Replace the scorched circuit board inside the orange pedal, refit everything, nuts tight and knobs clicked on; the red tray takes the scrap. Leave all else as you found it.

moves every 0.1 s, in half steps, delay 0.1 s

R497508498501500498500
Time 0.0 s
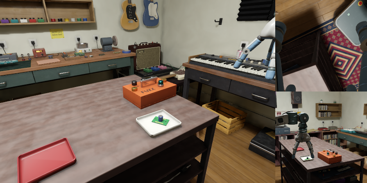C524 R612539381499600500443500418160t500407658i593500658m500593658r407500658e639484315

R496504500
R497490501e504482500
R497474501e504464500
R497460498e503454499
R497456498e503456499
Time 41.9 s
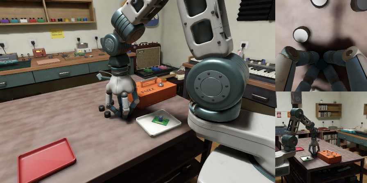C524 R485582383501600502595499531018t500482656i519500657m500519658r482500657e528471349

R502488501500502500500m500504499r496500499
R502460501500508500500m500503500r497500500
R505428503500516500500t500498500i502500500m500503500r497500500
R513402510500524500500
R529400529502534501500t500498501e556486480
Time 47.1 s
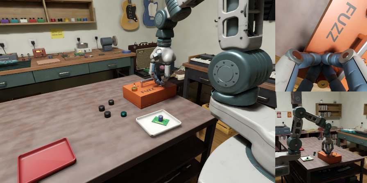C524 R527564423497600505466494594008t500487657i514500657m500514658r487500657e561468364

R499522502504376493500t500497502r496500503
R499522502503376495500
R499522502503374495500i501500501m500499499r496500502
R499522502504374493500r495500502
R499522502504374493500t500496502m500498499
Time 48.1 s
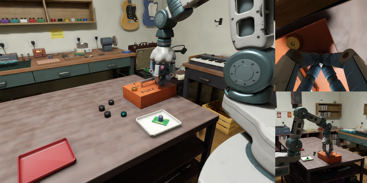C524 R527564423497600505457503410009t500486657i513500656m500515658r486500658e568469368

R497522501501400494500t500501500
R498522499501448498500t500503499i504500503
R498520499500484500500
hold
Ri505500503r497500502
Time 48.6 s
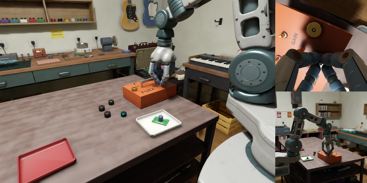C524 R527564423496600505522506403010t500485658i512500656m500515658r485500657e570469369

R498520499500504500500
R498510499499526502500i506500503
R498502499496554502500i506500504m500499499
R498500499495586504500
R498502499495612504500i506500503r501500500
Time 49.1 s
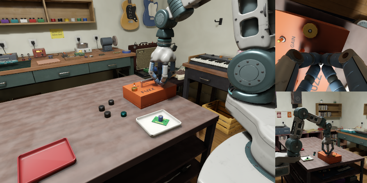C524 R527564423496600505504505400010t500486658i513500657m500515658r484500658e570469368

R498504499496622507500i503500501r503500499
R500502500496624507500i498500499m500500501
R500502500496624507500i496500498r502500499
R500502500495624504500
R500502500495624504500
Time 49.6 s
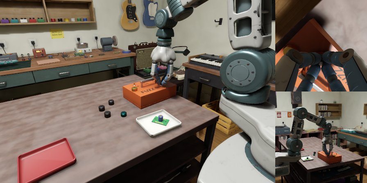C524 R526564423496600505414499448009t500486658i516500659m500514658r485500658e567468367

R500502500494624506500i499500499
R500502500496622507500
R500504500496622507500
R500504500496624507500
R500502500494624506500
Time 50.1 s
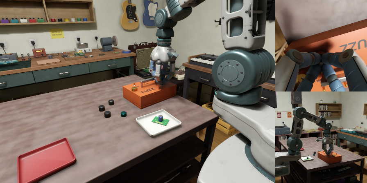C524 R526564423496600505416494554009t500486658i514500658m500514658r486500658e563468364

R498502499494624506500t500500499
R498502499495624504500e488498493
R500502500497624505500
R502502501496622507500
R500504500496622507500
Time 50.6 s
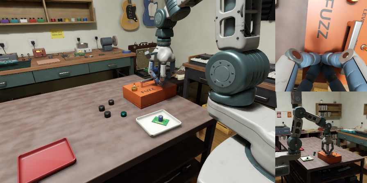C524 R526564423497600505513495599009t500486657i514500657m500514658r486500658e559468362

R500502500496624507500
R500502500495624504500
R500502500495624504500
R500504500497624505500
R500502500496624507500
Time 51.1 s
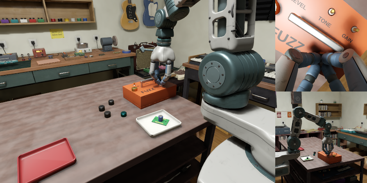C524 R526564423497600505595502532009t500486657i514500657m500514658r486500658e554468360

R501502498496622507500
R500504500497618505500m500500499
R500510500498596503500
R498516499498562503500
R500514500500488500500
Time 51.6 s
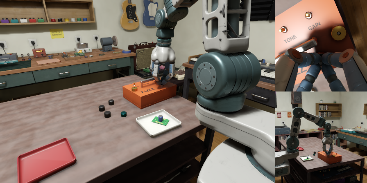C524 R526564423496600505580506440009t500486657i514500657m500514657r486500658e550468358

R500512500502418497500
R499512502504382493500t500501500m500500501
R499512502504374493500
R499512502504372493500i499500500
R499512502504372493500m500500501e525500513
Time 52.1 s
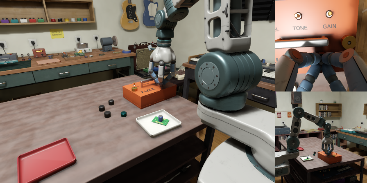C524 R526564423497600505599504489009t500486657i515500658m500514657r486500657e552468359

R499512502505374496500r499500501
R499512502503374495500
R499512502503372495500i499500499
R499512502503372495500r498500501
R499512502505372496500i499500499
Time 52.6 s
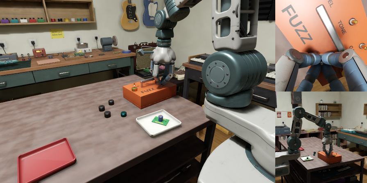C524 R527564423497600505553497585009t500486657i515500658m500514658r487500657e557468362

R499512502505374496500
R499512502504374493500t500499501
R499512502504372493500i499500500
R499512502504372493500r498500501
R499512502503374495500t500498501
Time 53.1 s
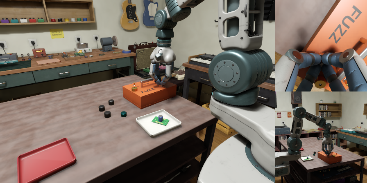C524 R527564423497600505457494590008t500487657i514500657m500514658r486500657e562468364

R499512502503374495500m500499499r499500501
R500512500503372495500t500498501r501500500
R500512500504372493500r501500500
R500512500504374493500
R500512500503374495500
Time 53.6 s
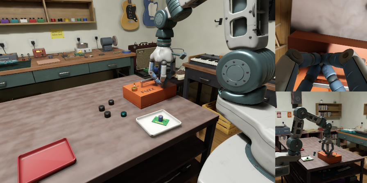C524 R526564423497600504401497489009t500486657i514500657m500514658r485500658e565468367

R500512500503374495500i500500501
R500512500505372496500
R500512500503372495500t500499501i501500501r501500499
R500512500503372495500t500499501
R498512499503382495500t500501500
